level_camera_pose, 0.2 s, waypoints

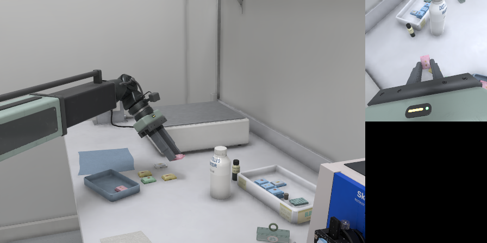R -35 459 1208, 59 77 -25, -39 0 -92, 27. Camera 532, 0 28 96, 100 1 0
R491615552559577475461500408027

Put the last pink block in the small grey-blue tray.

R477616551553579469449499414023
